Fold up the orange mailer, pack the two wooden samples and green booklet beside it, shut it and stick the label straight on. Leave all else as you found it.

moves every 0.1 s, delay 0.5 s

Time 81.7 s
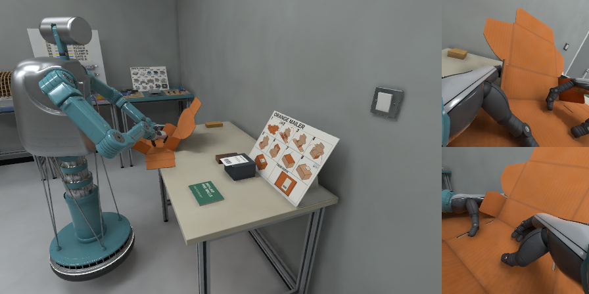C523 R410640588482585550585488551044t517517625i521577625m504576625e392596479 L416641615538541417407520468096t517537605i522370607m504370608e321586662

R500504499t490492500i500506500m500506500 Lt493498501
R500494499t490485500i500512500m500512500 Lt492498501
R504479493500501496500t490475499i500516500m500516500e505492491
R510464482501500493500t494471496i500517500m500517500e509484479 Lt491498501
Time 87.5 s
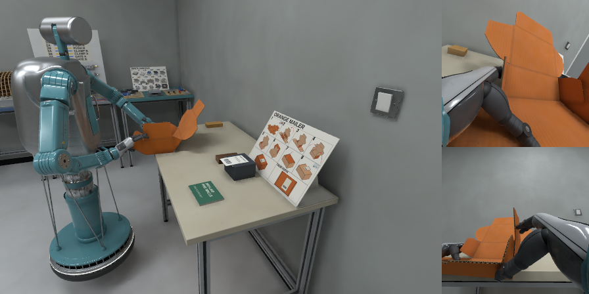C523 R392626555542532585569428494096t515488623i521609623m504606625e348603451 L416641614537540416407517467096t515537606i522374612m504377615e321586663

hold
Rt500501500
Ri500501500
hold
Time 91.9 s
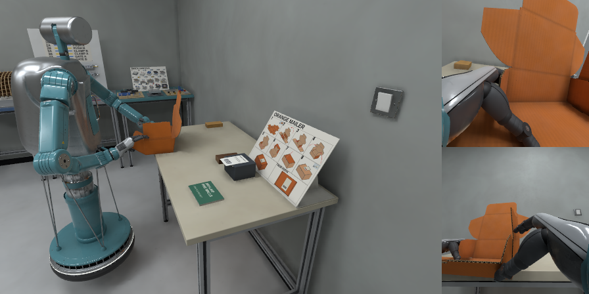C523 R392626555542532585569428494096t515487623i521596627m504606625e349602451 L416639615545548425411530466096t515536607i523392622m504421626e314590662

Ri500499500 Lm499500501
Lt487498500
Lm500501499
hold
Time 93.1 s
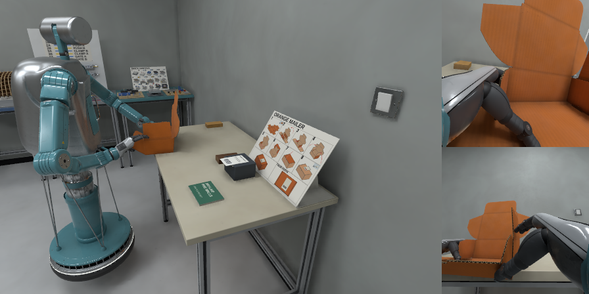C523 R392626555542532585569428494096t515487623i521596626m504606625e349602451 L416639615545548425411530466096t516535607i522398624m504421625e314590662

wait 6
Ri500498500
hold
Ri500498501
Ri500497501
hold
Ri500499500
hold
Ri500501500
hold
hold
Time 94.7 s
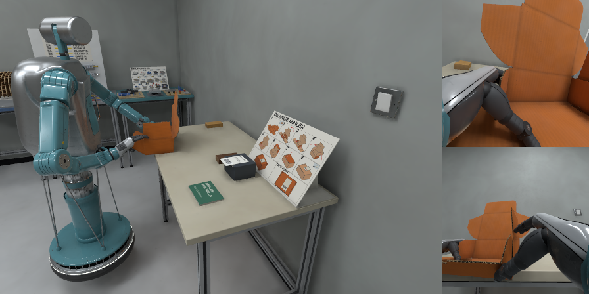C523 R392626555542532585569428494096t515487623i521596627m504606625e349602451 L416639615545548425411530466096t516535607i522398624m504421625e314590662

Ri500501499
hold
Ri500502499
Ri500499501
Ri500498501
Ri500498501 Li499514502m501507500
Ri500500499 Li499515502
Li499511501m500508500
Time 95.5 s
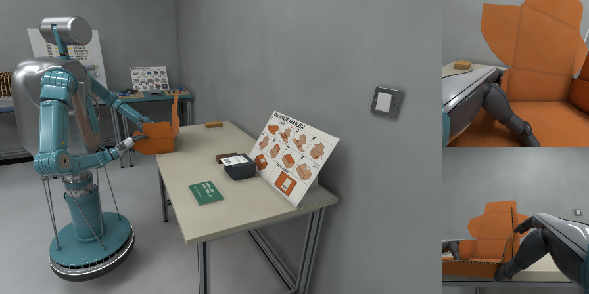C523 R392626555542532585569428494096t515487623i521597626m504606625e349602451 L416639615545548425411530466096t516535607i522398624m504421625e314590662

Ri500501499 Li500501500m500510500
Ri500498501 Li501498500m500512499
Lt487498500m500514498
Ri500496501 Lm501515496
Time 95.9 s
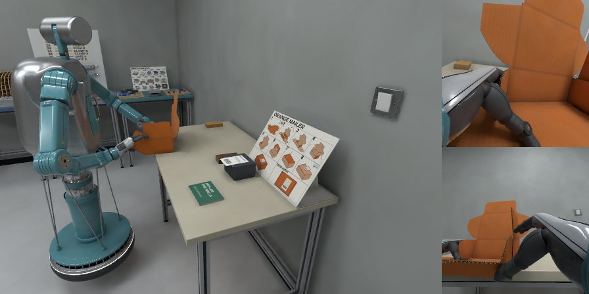C523 R392626555542532585569428494096t515487623i520596626m504606625e349602451 L416639615545548425411530466096t516536606i521408625m504424625e314590662

Ri500499500
Rt500501500i501500500
Li500504501m500501497
Rt500501501 Li500507501m499499497
Ri500499500 Li499508500m499498497
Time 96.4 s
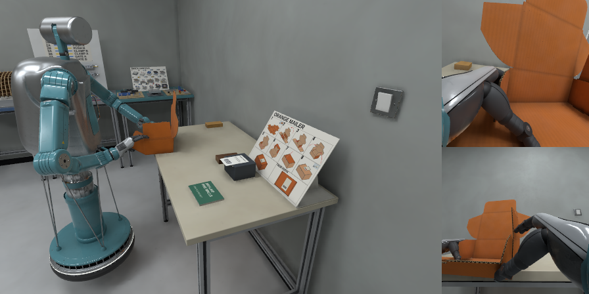C523 R392626555542532585569428494096t515487622i520595626m504606625e349602451 L416639615546548425412531465096t516537605i522407625m504427627e314590661

Li500506500m500502497
Rt499502500 Lt487498500i500503500m500505498
Ri500501500 Lt487499499m501508499
hold
Lm501504502
Ri500499501 Lm501505502
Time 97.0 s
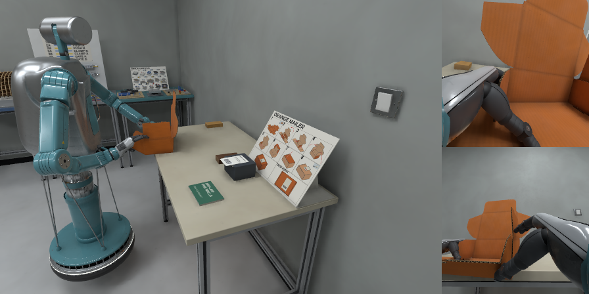C523 R392626555542532585569428494096t515487623i521595626m504606625e349602451 L416639615546548425411530465096t516537606i522411626m503424624e314590662

Rt500501500i500499500 Lm501507502
Rt501502500 Lm500509500
Rt501502500i500501499 Lm500510498
Rt501503501 Lm499509496
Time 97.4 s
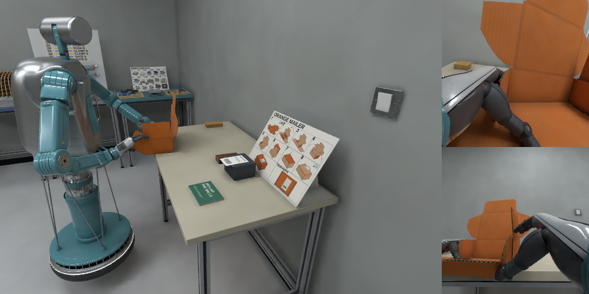C523 R392626555542532585569428494096t515489623i521596626m504606625e349602451 L416639615546548425411531465096t516537605i522411625m504425625e314590662

hold
R500500501t500496500i501502501m500498501
R499498503500501502500t500499500i500498500m500499500
R500497504500501504500t500514504i500496502m500492501
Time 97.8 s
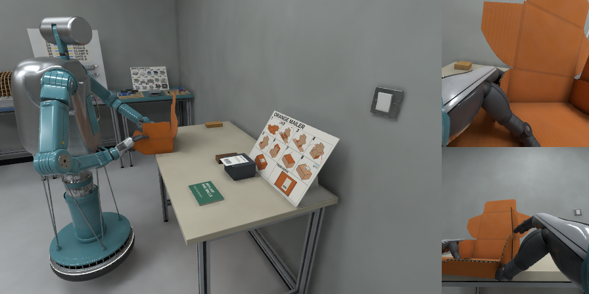C523 R392626555542532585569428494096t515490622i521596626m504606625e348602451 L416639615546548425411531465096t516537605i522411626m504427628e314590661

R504495504499500507500t500502501i500507498m500498500
R509493504498498509500i501510498
R512491504498497510500i501510497
R514491504499496510500t500498499i501506498
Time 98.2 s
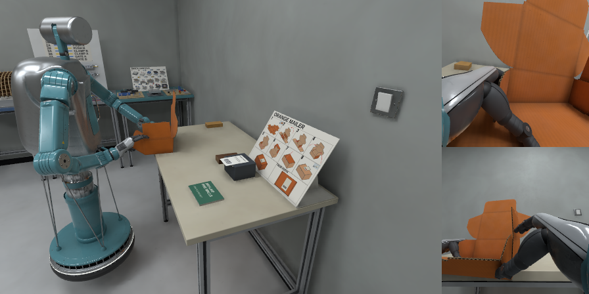C523 R392626555542533585569428494096t516488623i521597626m504606625e348603451 L416638615546548425411531465096t515537605i522411626m503427627e314590661

R518490504499497508500
R521489505498497506500
R521490506t501502501i500499500
R518492505499499501500
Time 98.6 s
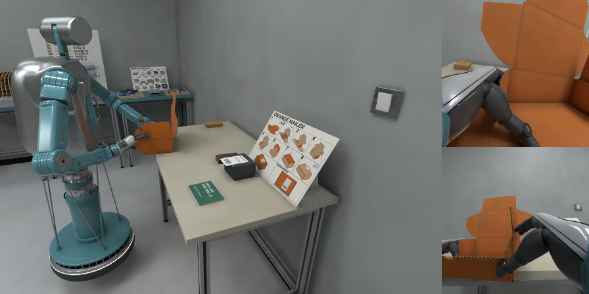C523 R395624557536539585578437496096t515490624i521605625m504603625e348602449 L416638615546548425411531465096t515537605i522411626m503427627e314590662

R511495503t501505502i500498501
Ri500498501
Rt501507502i500497501
R501500501i500497501
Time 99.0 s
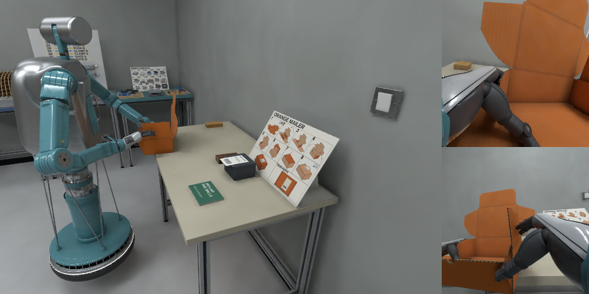C523 R402620559529544585583444501096t514486622i521607624m504603625e353601449 L416638615546548425411531465096t515537605i522411626m503427627e314590661

Rt501506502i500497501
Rt501506502i500496501
Ri500496501
R500500502498499500500t501504501i500496501m500499500
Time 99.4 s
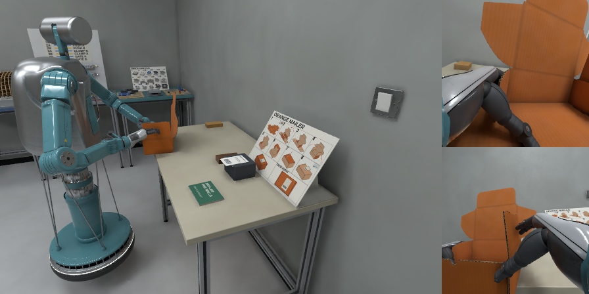C523 R405619560528544585583444501096t515488623i521605624m504603625e355601450 L416638615546548425411531465096t515537605i522411626m503427627e314590661

R500501504495498499500t500505501i500496501m500498500
R500501506492496498500t500506501i500496501m500497500
R499501507490495498500t500506502i500495501m500496500
R500502509489494497500t500504501
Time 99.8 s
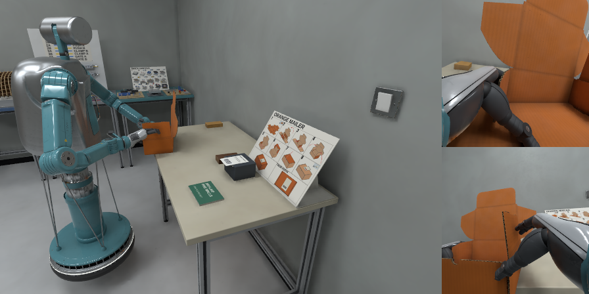C523 R405619560528544585583444501096t515490624i521602625m504603625e355601450 L416638615546548425411531465096t515537605i522411626m503427627e314590661

R500502510488494497500t500503501i500497500m500499500
R500503509488494498500t500502500
R499504509487495499500t499502500m500501500
R500506509487496499500t499501500i501499500
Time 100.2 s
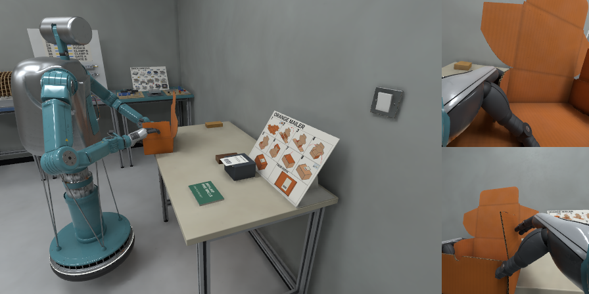C523 R404619561525552582582443511093t515492624i521600626m504600625e358600449 L416638615546548425411531465096t515537605i522411626m503427627e314590661

R500506508487496500500
R500506507487496501500
R500507506486497501500
R501507506486498502500t499501500
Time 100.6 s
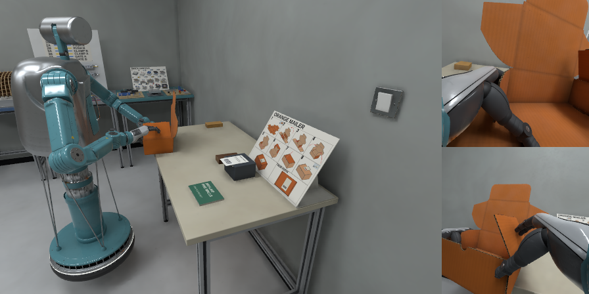C523 R404620564521564574579444526092t516492624i520599625m504599625e367597450 L416638615546548425411531465096t515537605i522411626m503427627e314590661

R502507505486499503500
R501506503486497503500
R501505500487494503500
R501503497489490503500
